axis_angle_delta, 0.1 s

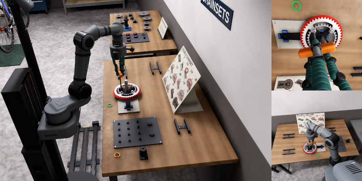R 424 306 204, 0 0 -100, -72 70 0, 27. Base. Camera 455 -1169 1070, 3 82 -57, 100 -8 -5

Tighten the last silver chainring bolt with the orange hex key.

position: -0.1 -0.1 0.1; rotation: 0.00 0.00 1.00 17.0; gripper: 0.0
